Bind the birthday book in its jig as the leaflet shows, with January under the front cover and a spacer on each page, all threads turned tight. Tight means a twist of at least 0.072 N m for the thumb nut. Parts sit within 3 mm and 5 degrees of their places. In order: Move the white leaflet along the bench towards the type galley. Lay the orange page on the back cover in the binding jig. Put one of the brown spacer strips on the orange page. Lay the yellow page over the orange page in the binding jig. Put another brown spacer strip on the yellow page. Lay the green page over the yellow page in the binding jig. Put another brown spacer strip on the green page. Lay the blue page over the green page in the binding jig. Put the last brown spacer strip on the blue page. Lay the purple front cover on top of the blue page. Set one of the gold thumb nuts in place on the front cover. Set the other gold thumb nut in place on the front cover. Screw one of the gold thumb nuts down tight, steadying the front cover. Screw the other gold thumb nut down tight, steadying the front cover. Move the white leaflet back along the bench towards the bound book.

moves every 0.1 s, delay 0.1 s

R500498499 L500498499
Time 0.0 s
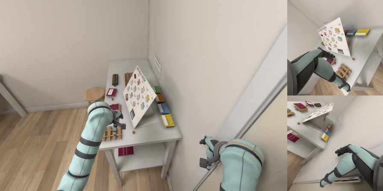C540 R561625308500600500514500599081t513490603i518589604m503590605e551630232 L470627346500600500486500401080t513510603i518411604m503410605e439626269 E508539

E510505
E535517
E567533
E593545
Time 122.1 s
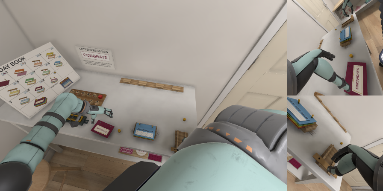C550 R552663298500600500521500598022t513522604i518556605m504557605e612584281 L449649333500600500409500460080t513510603i518411604m503410605e424588255 E460549

R498512500
R499512499
R499510499
R500508499
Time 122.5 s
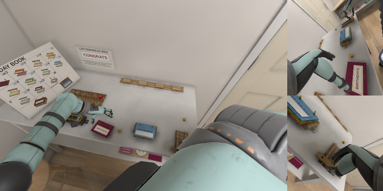C550 R551668298500600500521500598022t513522604i518557605m504557605e610587280 L449649333500600500409500460080t513510603i518411604m503410605e424588255 E460549

R500505499
hold
hold
R500499499t500502500i500498500m500498500
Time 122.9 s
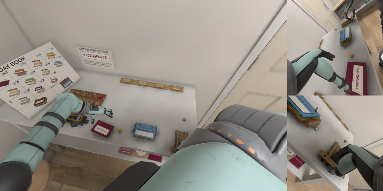C550 R551671298500600500521500598022t513522604i518556605m504557605e610588280 L449649333500600500409500460080t513510603i518411604m503410605e424588256 E460549

Rt500504500i500496500m500496500
hold
Rt500503500i500496500m500496500
Rt500499500i500498500m500498500
Rt500503500m500500499
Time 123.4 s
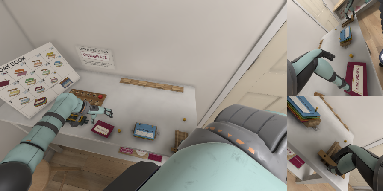C550 R551671298500600500521500598016t513524604i518553605m504553605e610588280 L449649333500600500409500460080t513510603i518411604m503410605e424588255 E460549

R500498499t500505499
R500496499t501506499i500498499m500499500
R500493499i500497499
R500488499e501495503
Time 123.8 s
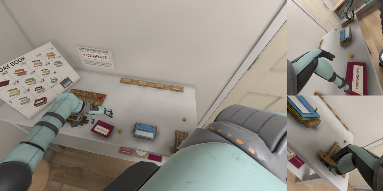C550 R551669299500600500521500598015t513526604i518553605m504554605e610587280 L449649333500600500409500460080t513510603i518411604m503410605e424588256 E460549

R500484498t500504499e503492504
R499482498t500505499m500498499
R499482499
R500488499
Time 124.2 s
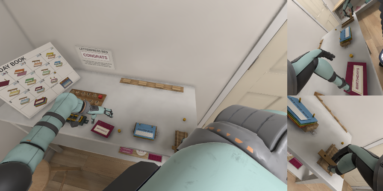C550 R551662298500600500521500598015t513526604i518553605m504553605e612584281 L449649333500600500409500460080t513510603i518411604m503410605e424588256 E460549

hold
hold
hold
R491496505
R482492511499500499500
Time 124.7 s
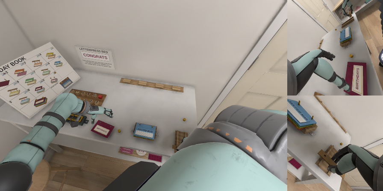C550 R551661299500600500521500598015t513526604i518553605m504553605e611584281 L449649333500600500409500460080t513510603i518411604m503410605e424588256 E460549

R473488518e487520507
R465486523e481528509
R460486526e475534508
R457488528e468537509
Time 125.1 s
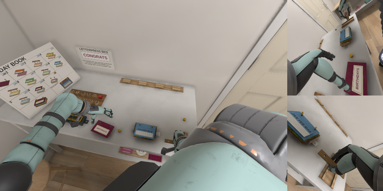C550 R540657306501600499521501598015t513526604i518553605m504553605e606592283 L449649333500600500409500460080t513510603i518411604m503410605e424588256 E460549

R454491530e460538512
R451494532e454537515
R452497532e452532518
R456499529e455523519
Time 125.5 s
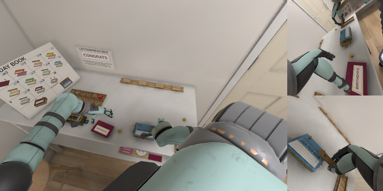C550 R517654322501600498521501598015t513526604i518553605m504553605e583613290 L449649333500600500409500460080t513510603i518411604m503410605e424588255 E460549

R469504520e469511515
R484508510e485503511
R494506503e495500506
R499501500500500501500e499500502
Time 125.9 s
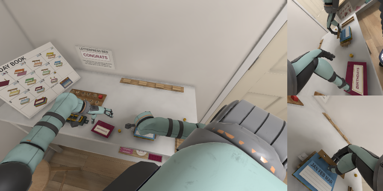C550 R506657330501600498521501598015t513526604i518553605m504553605e575616294 L449649332500600500409500460080t513510603i518411604m503410605e424588255 E460549

Re500499501
hold
hold
R500500498501501499500
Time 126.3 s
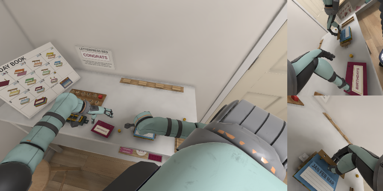C550 R506657330501600498521502598015t513526604i518553605m504553605e574616295 L449649333500600500409500460080t513510603i518411604m503410605e424588255 E460549

R500502498
R500503498
R500502499
R500502499
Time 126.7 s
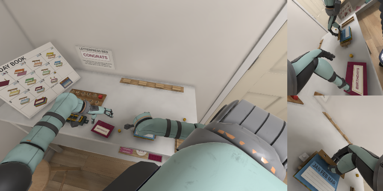C550 R506659330501600499522501598015t513526604i518553605m504553605e574616294 L449649333500600500409500460080t513510603i518411604m503410605e424588255 E460549

R500503499
hold
hold
hold
